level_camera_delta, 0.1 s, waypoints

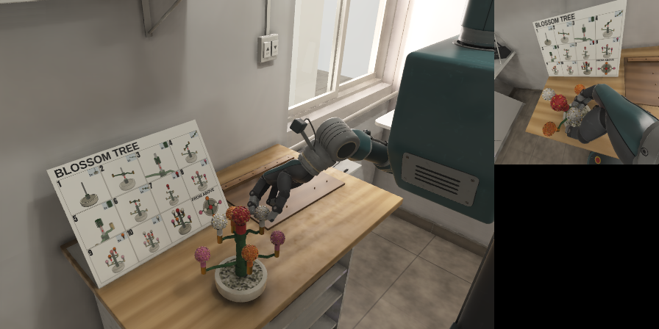R 38 497 650, -39 66 -64, -64 31 71, 38, tips 16 20 125, 24 73 126, 6 73 126, -10 40 63, -22 40 57. Camera 703, 0 50 87, 100 -1 0

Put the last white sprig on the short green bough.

R503496504500500500506t500498500i500504500m500504500r500500503l501499503
